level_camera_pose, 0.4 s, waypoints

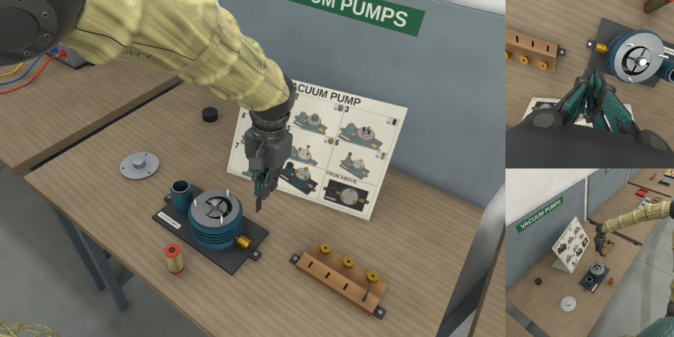R 39 586 544, 1 100 -1, -80 1 60, 3. Base. Camera 1653, 1 70 71, 100 -2 0
R510647386501600499420501560003 B500500500

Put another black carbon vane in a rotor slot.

R489651399500600498419501559000
